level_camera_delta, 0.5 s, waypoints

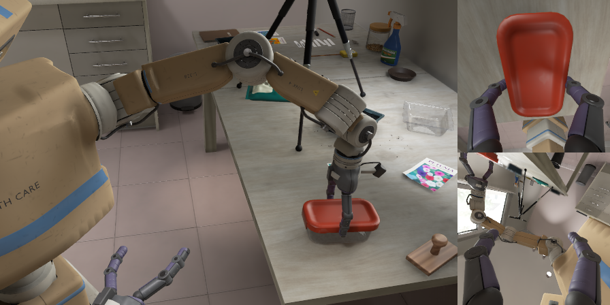R -138 561 498, 34 -7 94, -88 34 34, 122, tips 0 -69 146, 0 69 146. L 255 656 709, 0 100 0, 6 0 -100, 91, tips 0 58 147, 0 -49 147. Camera 719, 0 57 83, 100 0 0

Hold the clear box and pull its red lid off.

R550543499510538519501t500500499i500500500 L500480500500501500485t500465497i500549487
